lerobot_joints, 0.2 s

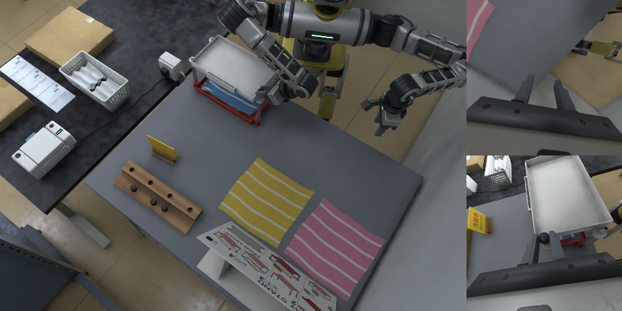R joints 133 13 -128 109 -47 104 6, 308 -178 213, -33 -64 -69, -89 46 0, 21. L joints 109 55 -91 114 106 -99 -30, 385 222 212, 0 0 -100, -100 -1 0, 41. Torso joints 335. Base. Camera 1080 -139 1236, -44 -8 -89, -17 99 -1
{"right_j1.pos": 133.0, "right_j2.pos": 13.2, "right_j3.pos": -128.3, "right_j4.pos": 108.7, "right_j5.pos": -47.2, "right_j6.pos": 104.0, "right_j7.pos": 6.1, "right_grip.pos": 19, "left_j1.pos": 109.4, "left_j2.pos": 55.2, "left_j3.pos": -91.0, "left_j4.pos": 113.6, "left_j5.pos": 106.3, "left_j6.pos": -99.4, "left_j7.pos": -29.6, "left_grip.pos": 37, "t1.pos": 334.7, "forward.pos": 0.0, "left.pos": 0.0, "turn_left.pos": 0.0}

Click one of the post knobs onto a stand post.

{"right_j1.pos": 132.1, "right_j2.pos": 12.9, "right_j3.pos": -128.5, "right_j4.pos": 108.5, "right_j5.pos": -47.7, "right_j6.pos": 103.4, "right_j7.pos": 6.3, "right_grip.pos": 0, "left_j1.pos": 109.4, "left_j2.pos": 55.3, "left_j3.pos": -91.0, "left_j4.pos": 113.6, "left_j5.pos": 106.3, "left_j6.pos": -99.4, "left_j7.pos": -29.6, "left_grip.pos": 37, "t1.pos": 334.7, "forward.pos": 0.0, "left.pos": 0.0, "turn_left.pos": 0.0}
